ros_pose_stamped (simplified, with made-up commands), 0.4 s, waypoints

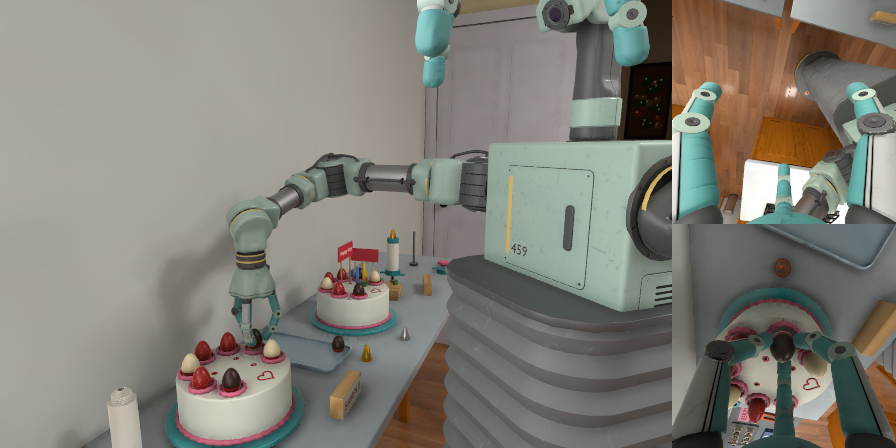R 490 -362 132, 0 0 -100, -59 81 0, 29, tips 0 -23 147, 18 10 147, -19 12 147. L 381 244 582, 0 0 -100, 0 -100 0, 142, tips 0 82 147, 71 -41 147, -71 -41 147. Base. Camera 580 512 522, -29 -94 -18, -95 30 -2
right_pose: {position: {x: 0.4899, y: -0.3622, z: 0.1316}, orientation: {x: 0.308, y: -0.951, z: -0.001, w: 0.001}}
right_gripper: {position: 0.0285}
right_thumb: {thumb_x: 0.0000, thumb_y: -0.0234, thumb_z: 0.1469}
right_index: {index_x: 0.0184, index_y: 0.0102, index_z: 0.1474}
right_middle: {middle_x: -0.0192, middle_y: 0.0115, middle_z: 0.1467}
left_pose: {position: {x: 0.3812, y: 0.2442, z: 0.5818}, orientation: {x: -1.000, y: 0.000, z: 0.001, w: 0.000}}
left_gripper: {position: 0.1421}
left_thumb: {thumb_x: 0.0000, thumb_y: 0.0820, thumb_z: 0.1466}
left_index: {index_x: 0.0711, index_y: -0.0410, index_z: 0.1465}
left_middle: {middle_x: -0.0711, middle_y: -0.0410, middle_z: 0.1465}
base: {forward: 0.0000, left: 0.0000, turn_left: 0.000}

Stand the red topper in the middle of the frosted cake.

right_pose: {position: {x: 0.4893, y: -0.3622, z: 0.2041}, orientation: {x: 0.308, y: -0.951, z: -0.001, w: 0.001}}
right_gripper: {position: 0.0513}
right_thumb: {thumb_x: 0.0000, thumb_y: -0.0341, thumb_z: 0.1469}
right_index: {index_x: 0.0292, index_y: 0.0173, index_z: 0.1463}
right_middle: {middle_x: -0.0289, middle_y: 0.0170, middle_z: 0.1465}
left_pose: {position: {x: 0.3813, y: 0.2445, z: 0.5818}, orientation: {x: -1.000, y: 0.000, z: 0.001, w: 0.000}}
base: {forward: 0.0001, left: 0.0001, turn_left: 0.000}
